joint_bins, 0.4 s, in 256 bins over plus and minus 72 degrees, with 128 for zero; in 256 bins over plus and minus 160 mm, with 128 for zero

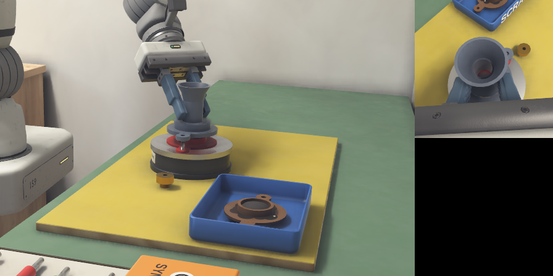R joints 11 4 132 -82 28 -70, 512 -188 105, 47 -55 -68, -76 -65 0, 31. Torso joints 382. Camera 694 -1129 325, -16 95 -27, 98 18 4

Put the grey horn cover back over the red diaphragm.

128 131 129 118 127 138 3 128
